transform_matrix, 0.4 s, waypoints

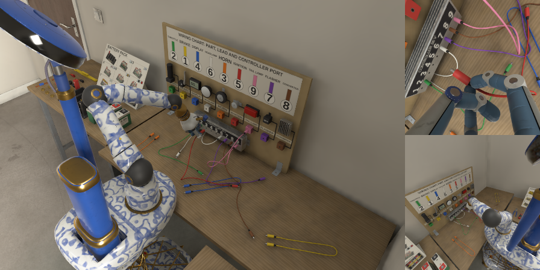R 462 43 196, 42 -22 -88, -90 -2 -43, 14, tips 0 28 101, 9 0 133, -8 0 133. Base. Camera -415 -755 1236, 56 50 -66, 67 -74 1
matrix: -0.076 -0.902 0.425 0.462 -0.975 -0.021 -0.221 0.043 0.208 -0.431 -0.878 0.196; gripper: 0.014; thumb: 0.000 0.028 0.101; index: 0.009 0.000 0.133; middle: -0.008 0.000 0.133
base: 0.000 0.000 0.000

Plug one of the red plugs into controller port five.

matrix: -0.002 -0.899 0.437 0.517 -0.970 -0.105 -0.221 0.085 0.244 -0.424 -0.872 0.121; gripper: 0.000; index: -0.004 -0.001 0.125; middle: 0.006 -0.001 0.125
